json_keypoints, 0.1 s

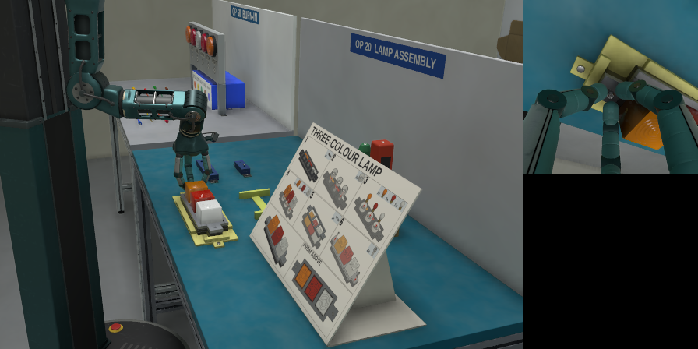R 260 111 44, 3 -5 -100, 57 -82 6, 13, tips 0 -14 152, 13 8 153, -14 8 153. Base. Camera 839 -1210 608, -26 90 -35, 96 28 1
{"arm": {"points": [255.9, 117.5, 164.1, 250.0, 124.9, 43.3, 269.2, 97.6, 45.3], "thumb": [0.0, -14.0, 151.6], "index": [13.2, 7.6, 152.6], "middle": [-13.7, 7.9, 152.7]}, "base": [0.0, 0.0, 0.000]}

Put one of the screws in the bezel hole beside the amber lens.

{"arm": {"points": [255.9, 117.6, 169.1, 248.6, 126.8, 48.1, 270.5, 95.7, 50.4], "thumb": [0.0, -21.0, 153.6], "index": [15.2, 8.6, 152.6], "middle": [-14.7, 8.9, 152.7]}, "base": [-0.1, 0.0, 0.000]}
